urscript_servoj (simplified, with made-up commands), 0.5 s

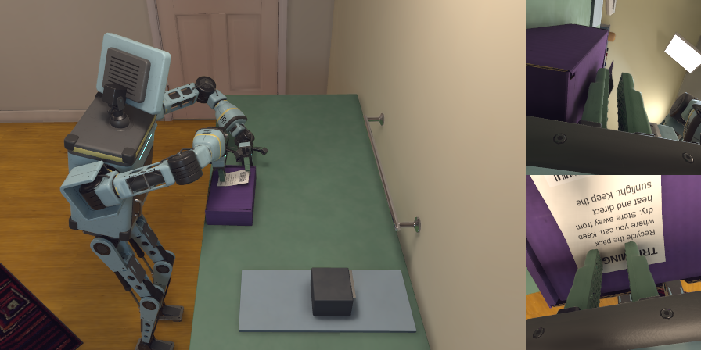R joints 123 -1 -106 91 107 -74 84, 394 83 89, 6 1 -100, 6 -100 0, 24. L joints 102 53 -116 99 27 37 136, 495 114 103, 21 -98 -6, -6 -7 100, 10. Torso joints 497. Base. Camera 752 -1504 1435, -9 76 -64, 99 11 -1
right: servoj([2.1409, -0.0253, -1.8476, 1.5849, 1.8696, -1.2880, 1.4666])
right: rq_move(199)
left: servoj([1.7847, 0.9220, -2.0187, 1.7314, 0.4772, 0.6437, 2.3681])
left: rq_move(231)
set_torso([0.497])
set_base([0.000, 0.000, 0.0000])

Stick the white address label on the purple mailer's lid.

right: servoj([2.1287, -0.0338, -1.8259, 1.4724, 1.8839, -1.3386, 1.3728])
left: servoj([1.8149, 0.7944, -2.0393, 1.3856, 0.4384, 0.8549, 2.5206])
set_base([0.000, 0.000, -0.0001])
